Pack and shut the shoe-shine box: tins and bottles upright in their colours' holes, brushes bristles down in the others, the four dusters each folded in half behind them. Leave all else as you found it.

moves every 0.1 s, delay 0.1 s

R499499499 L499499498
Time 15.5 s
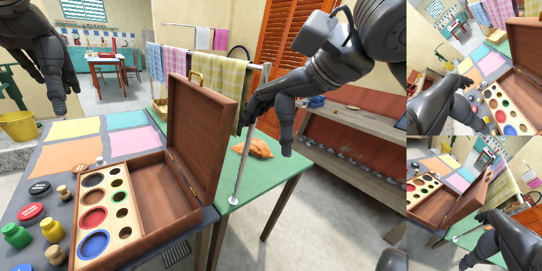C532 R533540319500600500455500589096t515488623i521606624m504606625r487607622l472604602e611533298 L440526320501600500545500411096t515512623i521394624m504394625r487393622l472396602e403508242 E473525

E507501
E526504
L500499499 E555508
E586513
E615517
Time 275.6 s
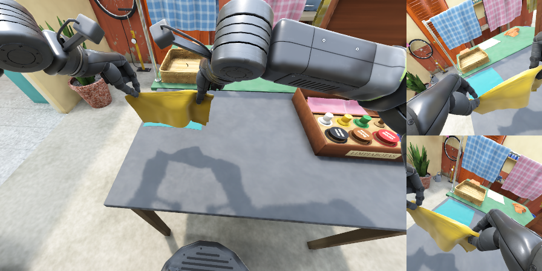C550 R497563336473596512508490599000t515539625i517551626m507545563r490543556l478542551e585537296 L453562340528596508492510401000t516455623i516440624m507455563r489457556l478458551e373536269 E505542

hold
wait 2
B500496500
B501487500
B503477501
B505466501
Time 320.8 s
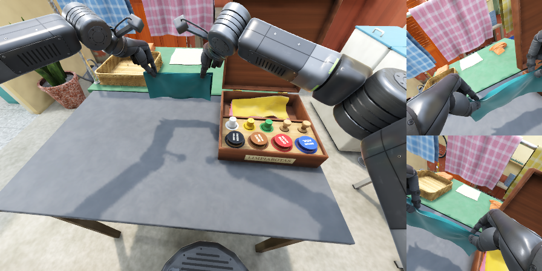C550 R499570378474595516509486599000t516542624i516558625m507545562r490543556l478542551e574544301 L456569382529595511492514401000t515462625i516448626m506455563r490457556l478458551e391532290 E505542

hold
hold
hold
hold
hold
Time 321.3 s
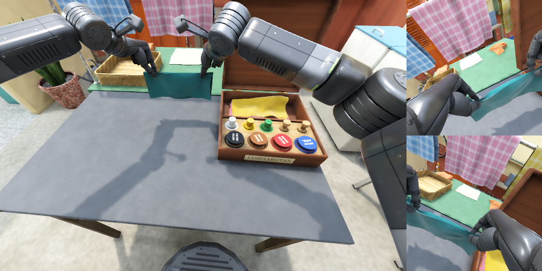C550 R499569378474595516509486599000t516542624i516558625m507545562r490543556l478542551e574543301 L456569382529595511492514401000t515462625i516448626m506455563r490457556l478458551e391532290 E505542

hold
hold
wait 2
R503498499 L503498499
R506498498 L506497499
R509497498 L509497498
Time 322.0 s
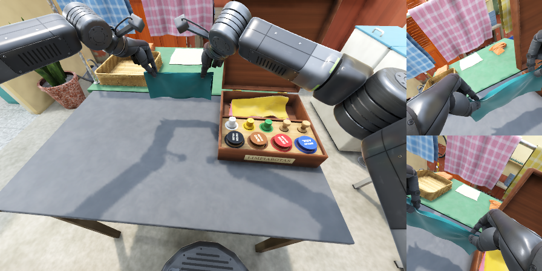C550 R500569378474595516509486599000t516542624i516558625m507545562r490543556l478542551e574543301 L457569382529595511492514401000t515462625i516448626m506455563r490457556l478458551e391532291 E505542

R512497498501500500500 L512496498501500500500
R515496498 L515496498501501500500
R518495497501501500500 L518495498501501500500
R521495497 L522494498
R525494497501500500500 L525494498502500500500
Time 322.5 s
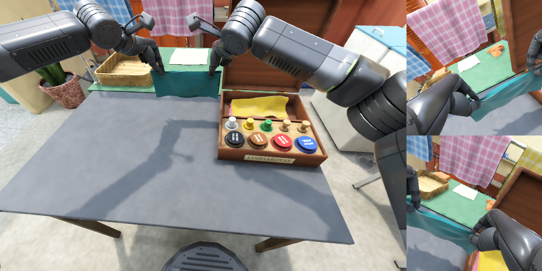C550 R507568377474595517510485598000t516542624i516558625m507545562r490543556l478542551e580544299 L464568382529595512491515402000t515462625i516448626m506455563r490457556l478458551e394531293 E505542

R529494497501500500500 L529494498502501500500e515492508
R532494496502501500500 L532494497502501500500
R534496494e526500488 L534494495
R536497493501500500500e528501486 L537497493501500500500
R537497493e527503485 L537498493502500500500
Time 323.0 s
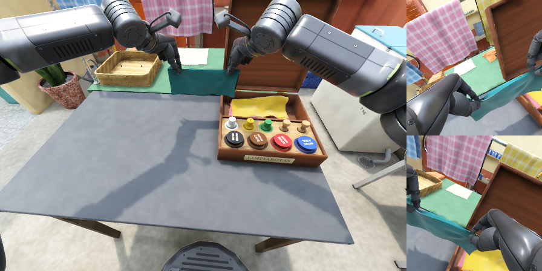C550 R523566375475595520511482598000t516542624i516558625m507545562r490543556l478542551e592544294 L480565381529595514490518402000t515462625i516448626m506455563r490457556l478458551e402527297 E505542

R537499493501500500500e526503484 L537499492
R537499493501500500500 L537498492
R537499492 L537499492501500500500
R537499492501500500500 L537499493
R537499493 L537499493501500499500e528495508
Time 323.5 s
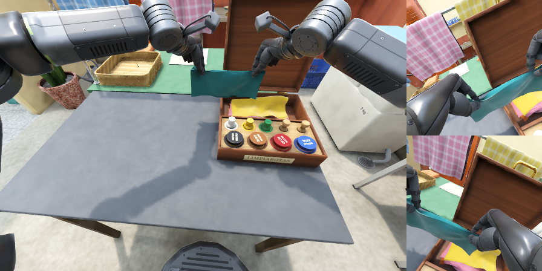C550 R543566372474594521510481598000t516542624i516558625m507545562r490543556l478542551e606546285 L500565377529594516490520402000t515462625i516448626m506455563r490457556l478458551e414524303 E505542

R537499493501500500500 L537499492502500499500
R536498492 L536498492
R536498492501500500500 L535499493501500500500
R535499493e518501478 L535500493501500500500
R535501493501500499500 L535501492e532497503
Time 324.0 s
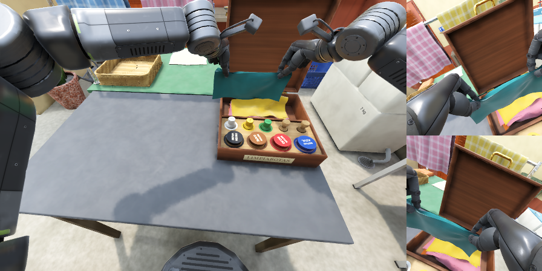C550 R563566369474594523510479597000t516542624i516558625m507545562r490543556l478542551e618549274 L520565374529594518490521403000t515462625i516448626m506455563r490457556l478458551e430523307 E505542

R534504493502500499500 L534503492502500500500
R526512493 L526511493503500499500
R518520493502500500500 L518520493502500499500
R509522493502500500500 L510523493502500500500
R505521493502500500500 L505522492502500500500
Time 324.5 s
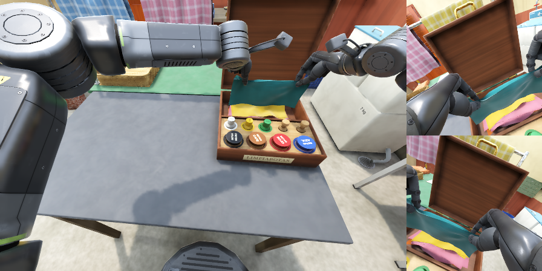C550 R578573365475593526510476596000t516542624i516558625m507545562r490543556l478542551e625552263 L535572371530593520490524403000t515462625i516448626m506455563r490457556l478458551e443524309 E505542

R502517492502500500500 L502518491502500499500
R501514490502500499500 L500515490e501506502
R500510490 L499510491501500500500e501503501
R499508492 L499507492501500500500e501503501
R498505495 L499505494e499501500
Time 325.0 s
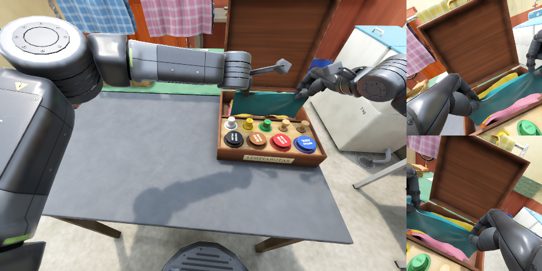C550 R579581361475593529510473596000t516542624i516558625m507545562r490543556l478542551e628555257 L536581366530593523490527404000t515462625i516448626m506455563r490457556l478458551e444528310 E505542

R498502496501500500500 L498502497
L498500498
hold
hold
L499499499
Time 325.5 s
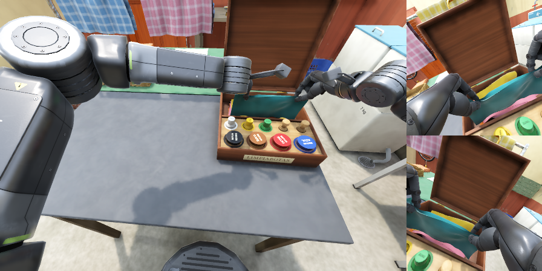C550 R579582360475592529510472596000t516542624i516558625m507545562r490543556l478542551e629556255 L536582365530593523490527404000t515462625i516448626m506455563r490457556l478458551e443528310 E505542

hold
hold
R498498499
R497498499 L498499499
hold
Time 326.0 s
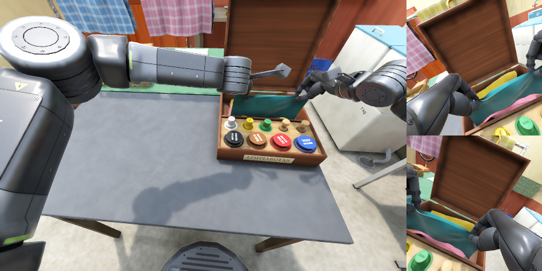C550 R579582360475592529510472596000t516542624i516558625m507545562r490543556l478542551e629556255 L536582365530593523490527404000t515462625i516448626m506455563r490457556l478458551e443528310 E505542

L498499499501500500500
hold
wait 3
R499500499 L499500499
R499502499 L499502499
R499506499 L499505498
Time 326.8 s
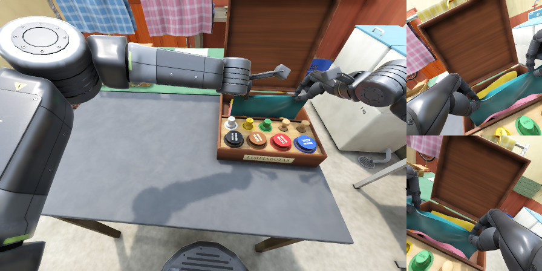C550 R579582360475592529510472596000t516542624i516558625m507545562r490543556l478542551e629556255 L536582365530592524490528404000t515462625i516448626m506455563r490457556l478458551e443528310 E505542

R499508499501500500500 L499508498
R499511498 L499511498501500500500
R499513499501500500500 L499513500
R499514505502500500500 L499514505502500499500
R500513511 L500513511503500499500
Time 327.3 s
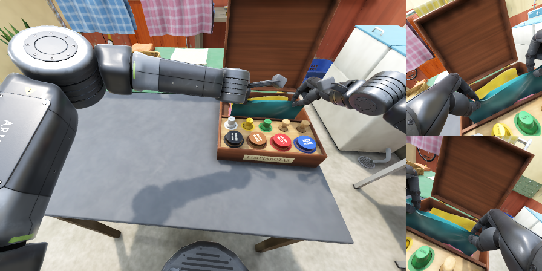C550 R579588360475592530510471595000t516542624i516558625m507545562r490543556l478542551e629558255 L536588365530592525490529405000t515462625i516448626m506455563r490457556l478458551e444532311 E505542

R500513515502500499500 L500513514e507510502
R500511516503500499500 L501511516502500500500e508508501
R501511516503500500500 L501510516503500500500
R501510516503500500500 L501511516503500500500
R501511516503500499500 L501511516503500499500
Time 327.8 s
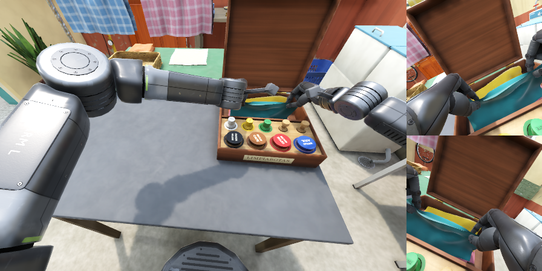C550 R579596368475591534510467594000t516542624i516558625m507545562r490543556l478542551e626562259 L537595373530591529490533406000t515462625i516448626m506455563r490457556l478458551e447538312 E505542

R500510516503500499500 L501511516503500499500
R500510516503501500500 L500511516503500499500
R500510516503500500500e493505510 L500510515503500500500
R501509514503500500500e493503510 L500509514503500500500
R501507512 L501508512503500499500
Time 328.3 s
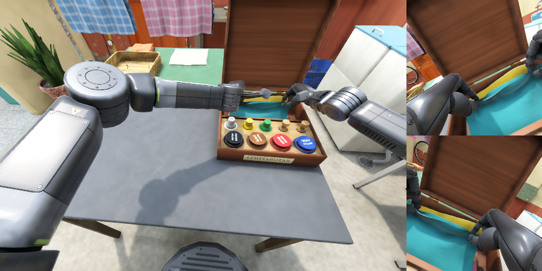C550 R580602378476589538510463592000t516542624i516558625m507545562r490543556l478542551e623566265 L538602383531589533490537408000t515462625i516448626m506455563r490457556l478458551e450546313 E505542

R500507510502500499500 L500506510
R500505508502500499500 L500505508502500500500
R500502505 L500503506
R499501503501501500500 L499502503
R499500501
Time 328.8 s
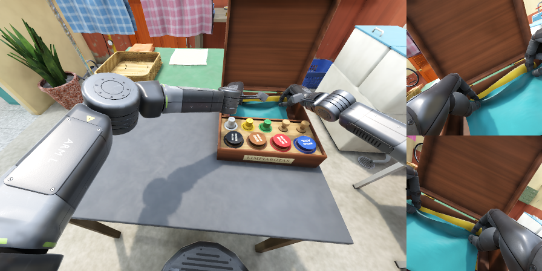C550 R581606383476588541509460591000t516542624i516558625m507545562r490543556l478542551e620568268 L538606388531588536490540409000t515462625i516448626m506455563r490457556l478458551e454550313 E505542

L499499499
hold
hold
R499499502 L499500502e504500500
R500499505501500500500 L499501505501500499500e506501500
R499499506 L499501506e505503499
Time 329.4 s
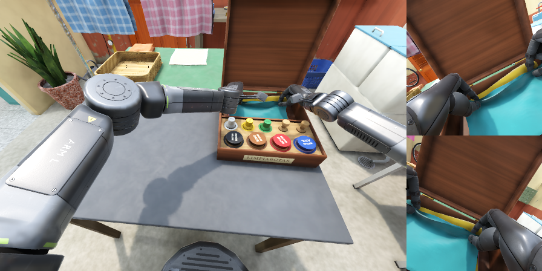C550 R581606384477588542510459591000t516542624i516558625m507545562r490543556l478542551e619568269 L538606389531588536490541409000t515462625i516448626m506455563r490457556l478458551e454550313 E505542

R499497505502499500500 L499500505502500500500
R499498502 L499500502
hold
hold
L499499499
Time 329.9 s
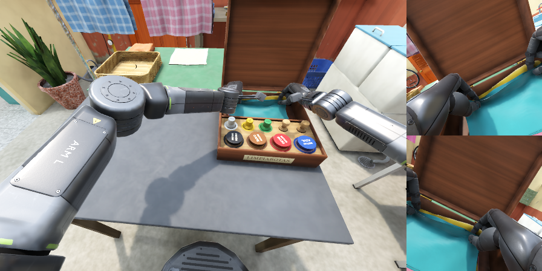C550 R581607387476587543509458590000t516542624i516558625m507545562r490543556l478542551e618569270 L538607392531587538490543410000t515462625i516448626m506455563r490457556l478458551e455552312 E505542

hold
R499498499t500503498i501495498m500500502r500499502l500499501 Lt502483493i503517493m500500503r500501502l500501501
Rt500494500i500502499m499498506r500498506l501498505 L499498499t501497498i500501498m500501506r500503506l501501503
R499497499t499488501i499506500m499497508r500499506l501497506 Lt500508499i498489499m500503509r500502508l501503506
Rt499487501i498507501m500499508r500499508l501498506 Lt500509500i497487499m500501508r500501507l501502507
Rt500492501i499505501m500500505r500499505 Lt500510501i498488500m500500506
Rt500497500m500501503 Lt500504500i499495500m500499502r500500502
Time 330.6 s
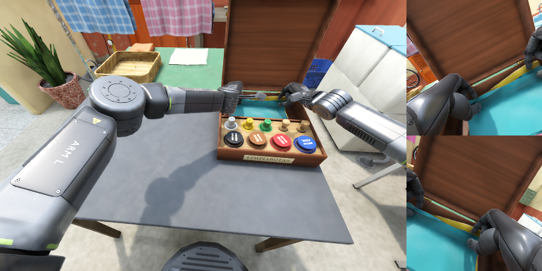C550 R581606387476587543509458590007t515531624i515563625m506543571r490541564l479539558e618569270 L538607392531587538490543410006t515469624i515438625m506457573r490459564l479461558e456552312 E505542

Rm500500502l500500501 Lt500501500r500501501l500500501
Rr500500501l500500501 Li500501501
R499498499m500500501 L499498499
R499497500 L499497499i500501500
R499496500 L499496499
R498496499 L499496499
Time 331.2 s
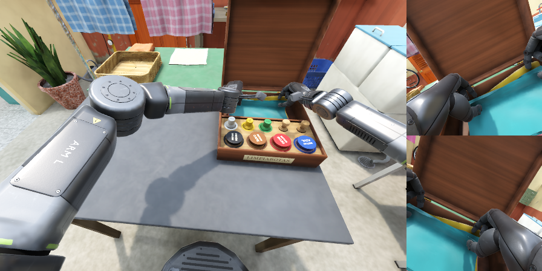C550 R581606387476587543509458590009t515529624i515564625m507543574r490540566l478539559e618568270 L538607392531587538490543410010t515471624i515436625m506457574r490460566l479461559e456551312 E505542

R498496499
hold
hold
hold
R499496499 L499496499
R499492500499500500500 L499492499
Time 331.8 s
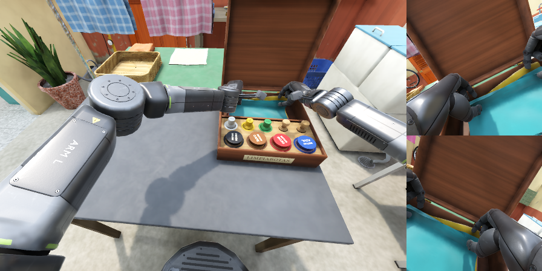C550 R581605387476587543509458590009t515529624i515564625m507543574r490540566l478539559e618568270 L538606392531587538490543410010t515471624i515436625m506457574r490460566l479461559e456551312 E505542

R499488500 L499488500499500500500
R499485500 L498484500
R499481499499500499500 L498480498498500500500
R499478497498500500500 L497479496498500500500
R498481494497500500500 L497480494498500500500
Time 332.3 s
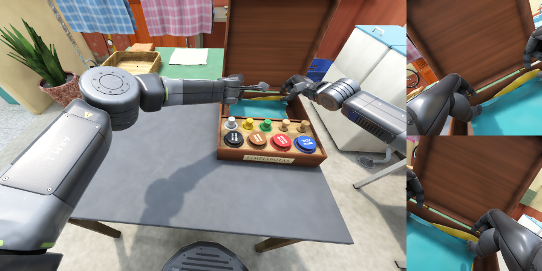C550 R581598387476588542509459591009t515529624i515564625m507543574r490540566l478539559e618565271 L538599392531588536490540409010t515471624i515436625m506457574r490460566l479461559e455547312 E505542

R498485492 L497485492498500500500e497487499
R498489493498500500500 L497489493498500500500
R499492495 L497493495
hold
hold
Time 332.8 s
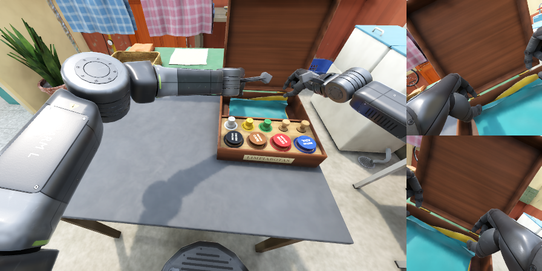C550 R581592384476589539510463592009t515529624i515565625m507543574r490540566l478539559e620561270 L537593389531589533490538408010t515471624i515436625m506457574r490460566l479461559e452541312 E505542

hold
R499496499 L500496498
R499490499e497500500 L500490498e497510500
R499483498501500500500e495498499 L499483498e496514499
R498479498e493494499 L497479499e498510496
R498476498e492491500 L498475499501500500500e501506494
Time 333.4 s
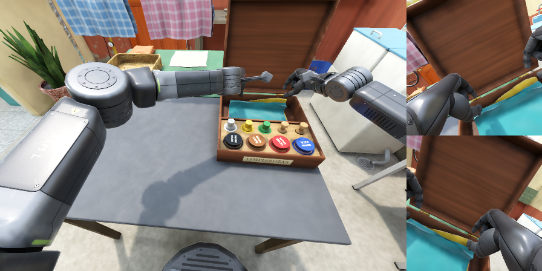C549 R581591386476589539510462592009t515529624i515565625m507543574r490540566l478539559e619563271 L538592390531589533490538408010t515471624i515436625m506457574r490460566l479461559e450546313 E505542

R499473499e491489500 L499473499e503502493
R500475499e492487500 L499475499e505497493
R499478499e492486500 L499478499e506494493
R499480499e493485500 L499480499e506492493
R498478500e493485500 L499479499e507491493
